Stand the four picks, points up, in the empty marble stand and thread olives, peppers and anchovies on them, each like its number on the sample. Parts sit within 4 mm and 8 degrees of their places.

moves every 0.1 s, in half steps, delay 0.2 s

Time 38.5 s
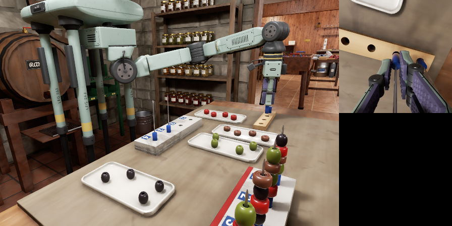C517 R591546445500600500532500595012e532504512

R408466470e478452524
R398488468
R394502466
R396508468
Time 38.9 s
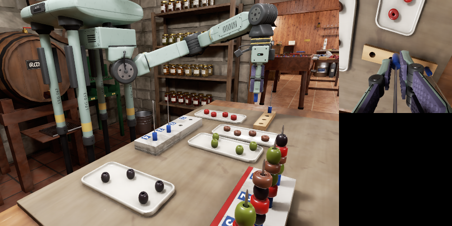C517 R572538439501600500533500595012e528496517

R394510466
R396510466
R392508464
R392508466
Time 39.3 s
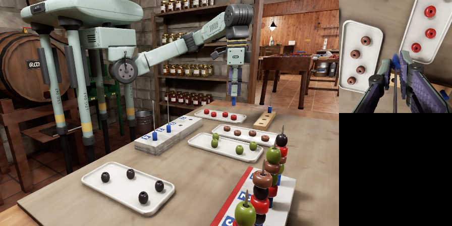C517 R553539433501600500532500595012e527495519

R392510466e508502480
R394510466
R398512466
R398516466
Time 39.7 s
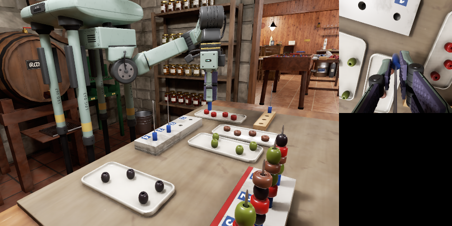C517 R530541426501600500532500595012e528493516

R414522472
R434526478
R460526486
R482524494
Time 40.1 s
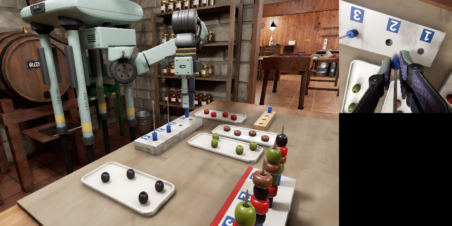C517 R509546420501600500532499595012e530491507

R494516498
hold
R500500500
hold
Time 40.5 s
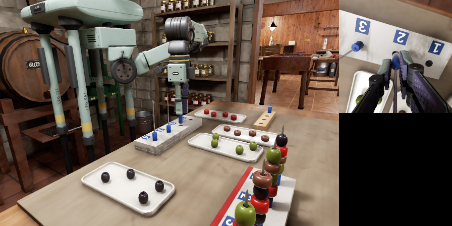C517 R507549419500600500532500595012e530492506

hold
R500504500
R500508500
R500512500
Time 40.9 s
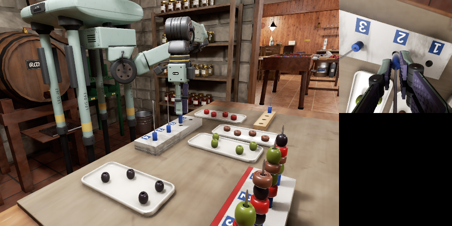C517 R507549419500600500532500595012e530492506

R500512500
R500512500
R500510500
R500510500
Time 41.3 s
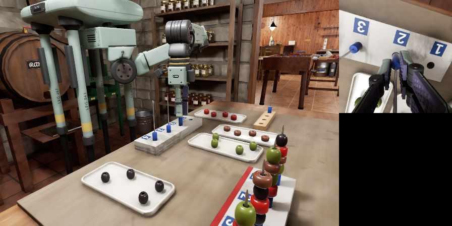C517 R507552419500600500532500595012e531494506

R500510500
R500510500
R500510500
R500512500
